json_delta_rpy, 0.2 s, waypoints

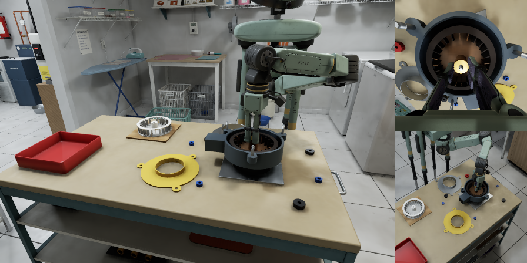R 697 -51 116, 0 0 -100, 96 -28 0, 29. Base. Camera 1411 -34 456, -87 -25 -42, -27 96 -3

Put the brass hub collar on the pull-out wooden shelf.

{"arm": {"position": {"x": 0.0, "y": 0.0, "z": 3.5}, "rotation": {"roll": -0.1, "pitch": 0.0, "yaw": 0.1}, "grip": 0.16}, "base": {"forward": -0.2, "left": -0.2, "turn_left": 0.0}}
